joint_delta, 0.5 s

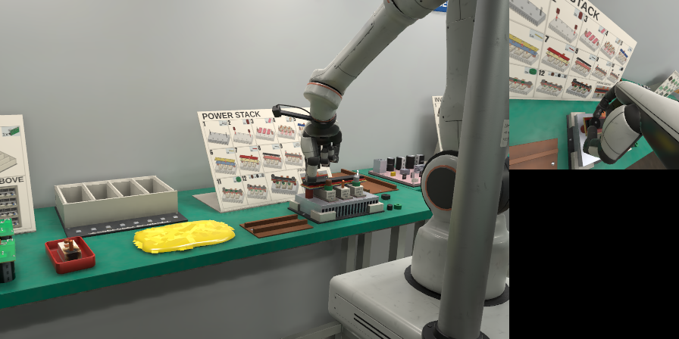R joints 0 0 127 -56 33 65, 573 -59 91, 1 -1 -100, 82 -57 1, 9, tips 25 44 154, 25 87 157, 9 62 92, -14 58 82, -30 58 74. Torso joints 428. Base. Camera -399 670 398, 85 -48 -22, -49 -87 2

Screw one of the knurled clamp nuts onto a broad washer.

R448540455427674657491t501508497i502489495m500502497r499503497l500501498 B500500500
